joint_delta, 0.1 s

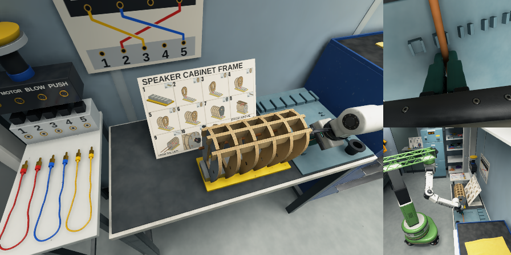R joints 125 74 -116 86 -104 44 -94, 492 -473 31, 31 -16 -94, 82 -44 35, 9. Torso joints 443. Base. Head -44 50. Camera 497 141 624, 46 -45 -77, -69 -72 0

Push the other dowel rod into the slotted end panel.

R501503501504501502503491
